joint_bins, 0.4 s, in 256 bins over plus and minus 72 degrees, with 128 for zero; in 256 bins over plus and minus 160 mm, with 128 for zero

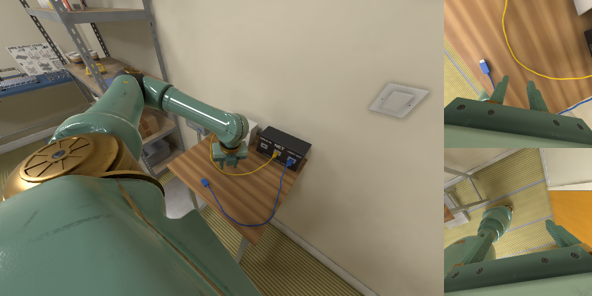R joints 26 142 -13 128 164 -87 40, 275 -387 360, 0 0 -100, 0 -100 0, 110. L joints 98 69 -110 131 98 -96 149, 364 317 107, 11 13 -99, 81 -58 1, 39. Torso joints 364. Base. Head 49 45. Camera 110 62 554, 47 54 -70, 76 -66 0

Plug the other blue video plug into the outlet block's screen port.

127 128 128 128 128 128 128 255 119 151 121 141 112 132 145 90 128 128 128 128 128 128
